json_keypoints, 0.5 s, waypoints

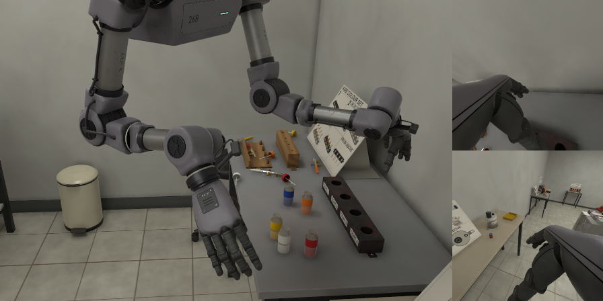R 389 -301 317, 36 30 -88, 65 -76 0, 96, tips 15 -12 123, 26 105 124, 5 106 125, -16 106 122, -40 102 103. L 499 326 276, 1 0 -100, -16 -99 0, 96, tips 15 12 123, 26 -105 124, 5 -106 125, -16 -106 122, -40 -102 103. Base. Camera 735 -887 826, -51 75 -42, 82 57 1
{"right": {"points": [345.8, -337.1, 423.0, 351.4, -256.7, 316.8, 426.4, -345.2, 317.1], "thumb": [15.0, -12.1, 123.1], "index": [25.9, 105.5, 124.4], "middle": [5.0, 106.4, 125.3], "ring": [-16.1, 106.2, 121.7], "little": [-39.7, 102.0, 103.2]}, "left": {"points": [497.7, 326.1, 395.7, 489.7, 268.5, 275.8, 507.9, 383.1, 275.6], "thumb": [15.0, 12.0, 123.1], "index": [25.9, -105.4, 124.4], "middle": [5.0, -106.2, 125.3], "ring": [-16.1, -106.4, 121.7], "little": [-39.7, -102.0, 103.2]}, "base": [0.0, 0.0, 0.000]}

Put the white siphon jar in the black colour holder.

{"right": {"points": [345.7, -337.1, 423.0, 351.4, -256.4, 317.0, 426.4, -344.9, 317.2], "thumb": [15.0, -12.0, 123.1], "index": [25.9, 105.4, 124.4], "ring": [-16.1, 106.2, 121.8]}, "left": {"points": [498.0, 326.0, 395.7, 489.9, 268.7, 275.7, 508.1, 383.3, 275.8]}, "base": [31.0, -77.0, 0.154]}
